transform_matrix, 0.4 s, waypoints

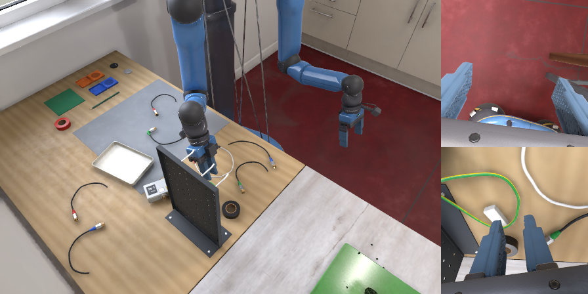R 405 -349 821, 40 0 -92, -36 92 -15, 24. L 502 237 729, 31 1 -95, 18 -98 5, 94. Base. Camera 979 -639 1700, -56 33 -76, 53 85 -3
right matrix: -0.846 -0.359 0.396 0.405 -0.390 0.921 0.000 -0.349 -0.364 -0.154 -0.918 0.821; gripper: 0.024
left matrix: 0.933 0.176 0.313 0.502 0.183 -0.983 0.008 0.237 0.309 0.050 -0.950 0.729; gripper: 0.094
base: 0.000 0.000 0.000

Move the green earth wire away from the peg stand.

right matrix: -0.862 -0.326 0.388 0.405 -0.345 0.938 0.024 -0.349 -0.372 -0.113 -0.921 0.816
